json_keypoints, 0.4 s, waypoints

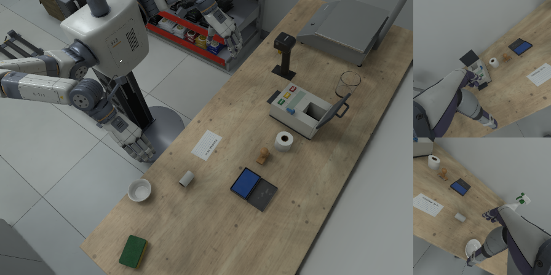R 534 -325 244, 0 0 -100, 100 0 0, 96, tips 15 -12 123, 21 106 124, 4 106 125, -13 107 122, -28 104 102. L 554 114 307, 0 0 -100, -100 0 0, 96, tips 15 12 123, 20 -106 124, 4 -92 125, -13 -98 122, -28 -102 104. Base. Camera 1012 -495 1008, -35 36 -87, 80 60 -8
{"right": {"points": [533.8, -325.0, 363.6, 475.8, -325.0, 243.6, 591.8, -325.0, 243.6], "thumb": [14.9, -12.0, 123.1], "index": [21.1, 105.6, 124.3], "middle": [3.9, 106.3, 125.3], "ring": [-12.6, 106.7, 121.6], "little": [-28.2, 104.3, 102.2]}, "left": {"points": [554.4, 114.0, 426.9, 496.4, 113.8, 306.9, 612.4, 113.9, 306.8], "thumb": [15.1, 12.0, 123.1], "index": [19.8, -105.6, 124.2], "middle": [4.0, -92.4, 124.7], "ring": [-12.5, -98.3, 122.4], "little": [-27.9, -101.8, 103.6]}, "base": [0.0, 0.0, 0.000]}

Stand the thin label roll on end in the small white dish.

{"left": {"points": [554.5, 114.0, 426.8, 508.5, 113.8, 306.8, 600.3, 113.9, 306.8], "index": [15.4, -105.7, 124.1], "middle": [6.1, -43.2, 78.8], "ring": [-9.9, -39.3, 70.1], "little": [-21.1, -38.2, 62.8]}}
